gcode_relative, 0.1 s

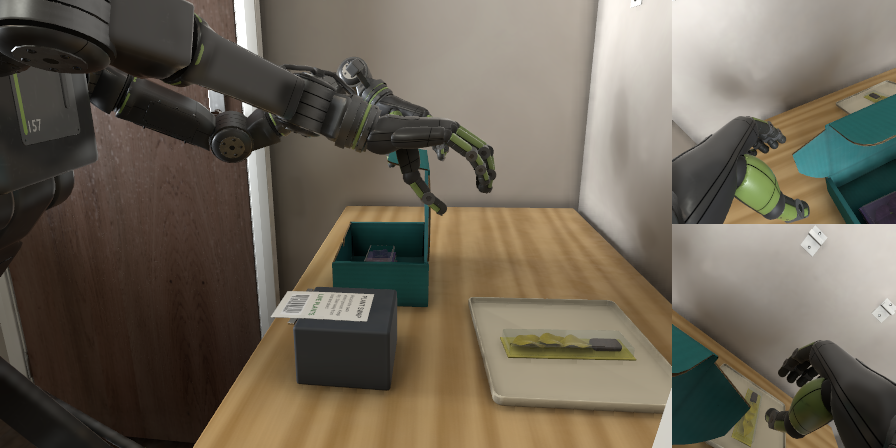R 692 -148 197, 50 -5 -86, 86 -6 51, 44, tips 15 18 125, 21 76 125, 4 76 125, -13 77 122, -27 79 110. L 685 224 186, 8 -41 -91, -97 17 -17, 80, tips 15 1 124, 21 -95 126, 4 -94 125, -13 -95 122, -27 -92 108. Base. Camera 551 -797 347, -3 96 -28, 100 2 -3

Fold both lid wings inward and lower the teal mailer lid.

T1 G91 G1 X0.0 Y0.0 Z0.0 A0.0 B0.0 C0.0 S43.9
T2 G91 G1 X0.2 Y1.6 Z0.1 A0.0 B0.0 C0.0 S80.2
